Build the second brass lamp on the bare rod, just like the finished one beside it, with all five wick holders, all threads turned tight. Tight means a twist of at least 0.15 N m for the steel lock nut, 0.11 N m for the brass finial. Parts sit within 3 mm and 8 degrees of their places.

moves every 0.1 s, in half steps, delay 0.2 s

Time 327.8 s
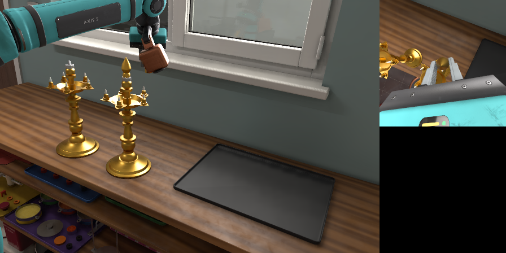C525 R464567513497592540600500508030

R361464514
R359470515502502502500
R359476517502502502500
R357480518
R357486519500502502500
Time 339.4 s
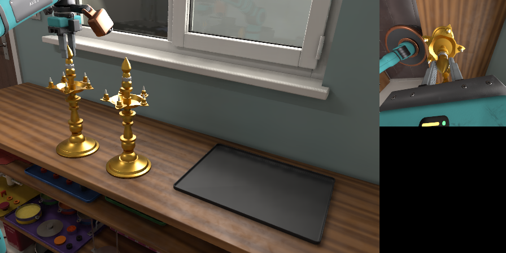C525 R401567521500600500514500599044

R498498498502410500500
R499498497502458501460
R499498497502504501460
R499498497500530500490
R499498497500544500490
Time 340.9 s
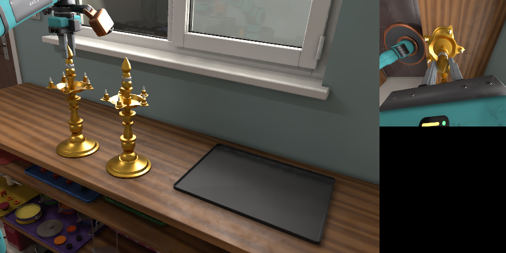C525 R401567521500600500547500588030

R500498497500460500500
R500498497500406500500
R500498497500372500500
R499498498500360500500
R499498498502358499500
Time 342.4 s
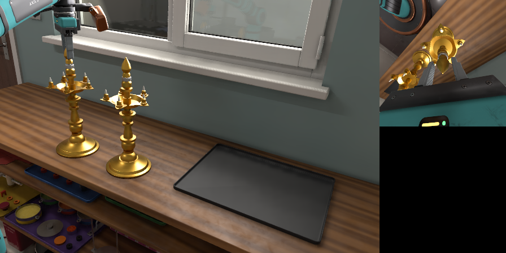C525 R401567521500600500447500585030

R499498497500634500500
R501498498500642500500
R500498498500644500500
R500498498500636500500
R499498498500598500500
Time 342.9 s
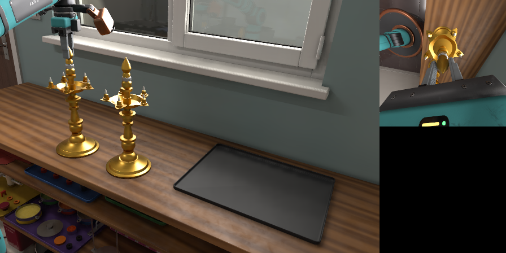C525 R401568521500600500524500597030

R499498498500546500513
R500498497500474500500
R500498497500414500500
R500498497500376500500
R499498498502360499500
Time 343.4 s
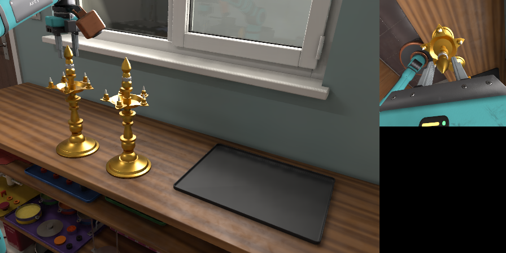C525 R401568521500600500562500579043

R499498498502358499500
R500498498502356500500
R500498498500378500500
R498498498500420500500
R499498497500470500460
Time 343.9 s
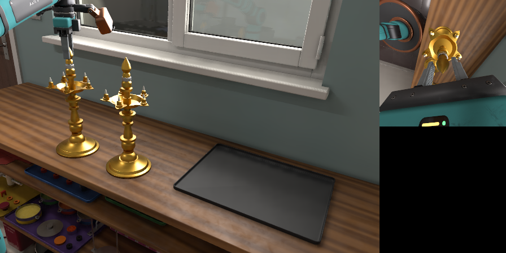C525 R401568521500600500469500595043

R499496497502510501460
R499496497502534501468
R499496497500544500500
R499496497501548498500
R499496497503548499500
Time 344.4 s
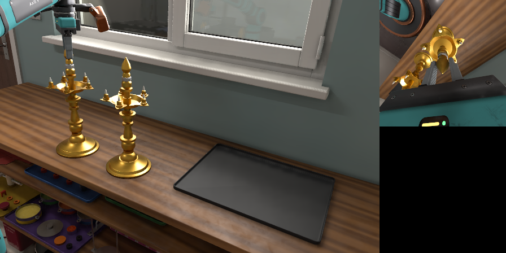C525 R401568521500600500460500592030

R499496497502550501500
R501496498502572501500
R500496498500600500500
R500496498500608500500
R500496498502590500500
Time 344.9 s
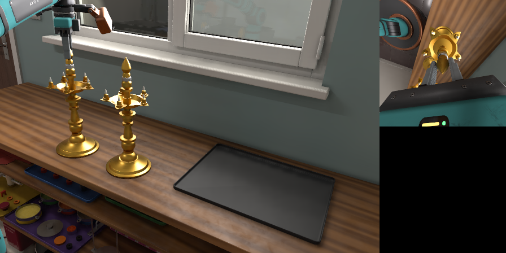C525 R401568521500600500504500600030

R500496498502566500500
R499496498502552499500
R499496498502548499500
R499496498500548500500
R501496497500546500500
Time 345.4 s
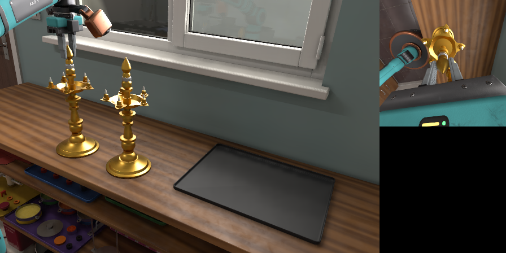C525 R401568521500600500554500584030

R500496497502532499500
hold
hold
hold
hold
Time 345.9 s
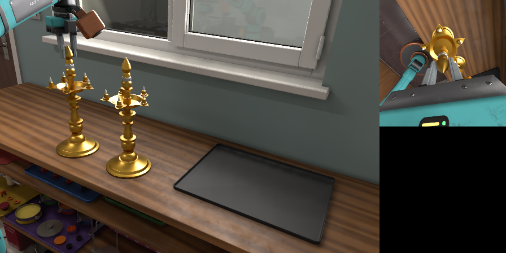C525 R401568521500600500570500571030

R500496497501456499514
R500496497501410499500
R499498499500372500500
R500500500500360500500
R500500500500358500500
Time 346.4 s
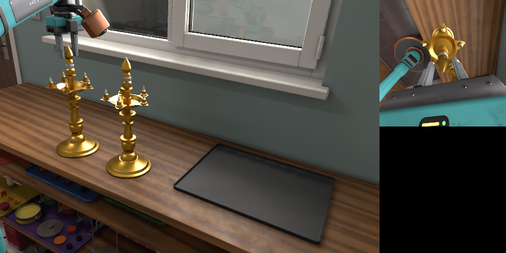C525 R401567521500600500539500592044

R500498498502358500500
R498498496502378500500
R499498496502420500500
R499498497500482500460
R501498498500552500460
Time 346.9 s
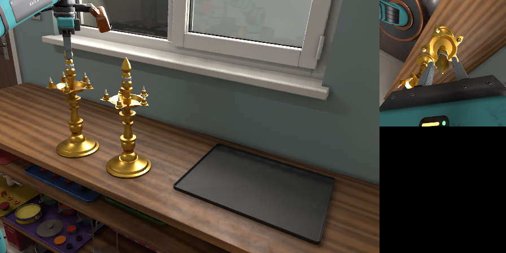C525 R401568521500600500451500587044

R501498498500604500465
R501498498501632498500
R501498498500642500500
R500498498500644500500
R500498498500640500500
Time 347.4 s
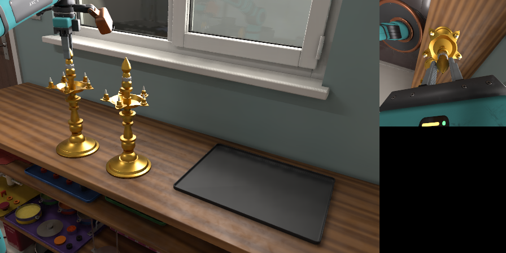C525 R401568521500600500510500600030

R499498498500606500500
R501498497500560500514
R500498497500488500500
R500498497500426500500
R499498499500380500500
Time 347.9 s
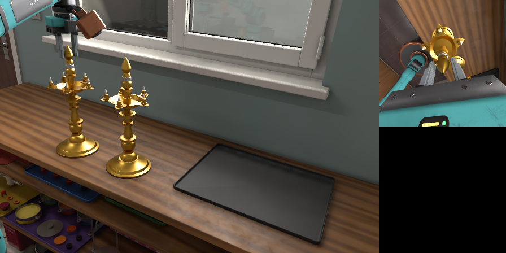C525 R401568521500600500568500574044

R499498498502362499500
R499498498502356499500
R499498496502356500500
R500498496500370500500
R500498498500412500500
